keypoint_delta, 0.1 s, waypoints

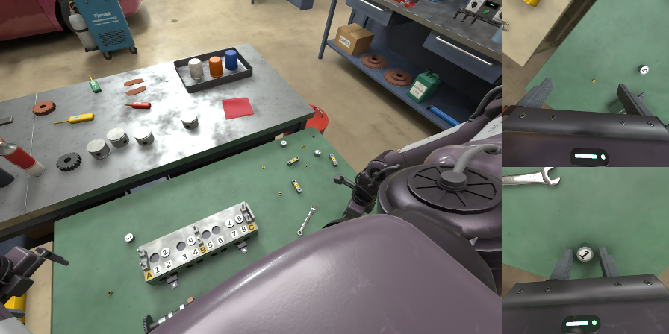R 350 764 347, 0 100 0, 56 0 83, 43. L -499 609 91, 0 100 0, 41 0 91, 110. Base. Head -36 54. Camera 791, 0 81 59, 100 0 0

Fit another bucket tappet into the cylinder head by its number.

R500499500522501533477501467 L499500500 B500500500 E501501
